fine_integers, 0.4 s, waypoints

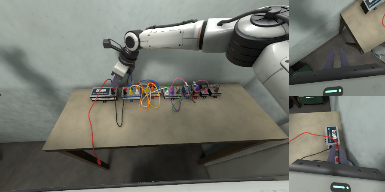R 552 137 964, 12 49 -86, 97 -25 -1, 11. L 424 548 1048, 15 -7 -99, -43 -90 0, 21. Base. Head -2 50. Camera 147 -3 1338, 65 -3 -76, -4 -100 0
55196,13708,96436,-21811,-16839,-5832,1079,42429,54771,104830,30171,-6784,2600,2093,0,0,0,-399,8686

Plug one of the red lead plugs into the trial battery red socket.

55225,13805,95839,-21816,-16848,-5849,26,42429,54763,104842,30166,-6785,2602,2093,0,9,3,-404,8681
